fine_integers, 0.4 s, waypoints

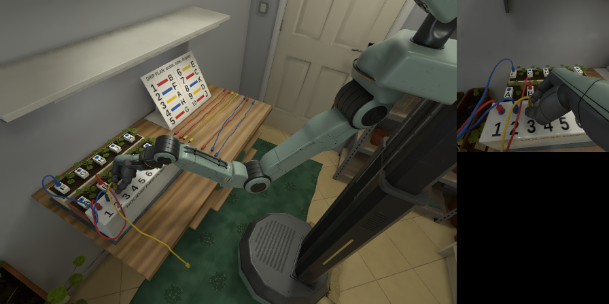R 687 438 954, 15 55 -82, 94 -34 -5, 0, tips 21 42 148, 22 68 150, 9 54 76, -14 52 67. Base. Camera 192 675 1613, 27 -64 -72, -88 -47 9
68712,43828,95404,-22080,-15249,-6432,8,2053,4199,14811,2157,6838,15005,860,5396,7572,-1386,5153,6723,0,0,0

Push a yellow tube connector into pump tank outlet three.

68640,43829,95417,-22056,-15248,-6476,325,2043,3936,14852,2131,7072,14952,823,5407,7650,-1387,5157,6714,-1,0,-1
